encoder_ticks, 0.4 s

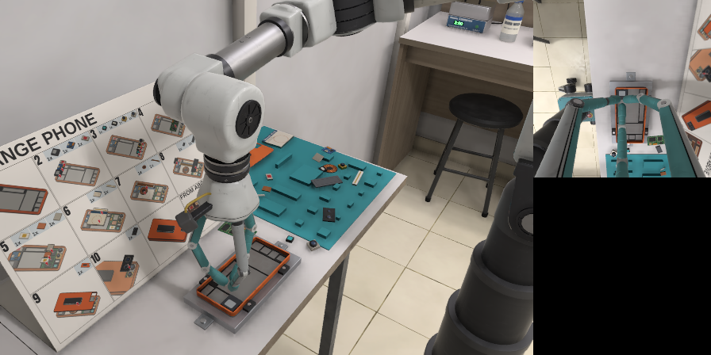R joints 76 -13 -98 72 -103 82 -61, 366 268 79, 0 0 -100, 84 -54 0, 6, tips 0 -10 199, 8 4 199, -8 5 199. Torso joints 437. Base. Camera 50 680 626, 43 -70 -56, -84 -54 3
2910,1900,937,2865,881,2976,1357,6,0,-10,199,8,4,199,-8,5,199,437,0,0,2048

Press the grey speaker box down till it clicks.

2912,1912,936,2880,881,2976,1360,9,0,-11,200,9,5,199,-9,6,199,437,0,0,2048
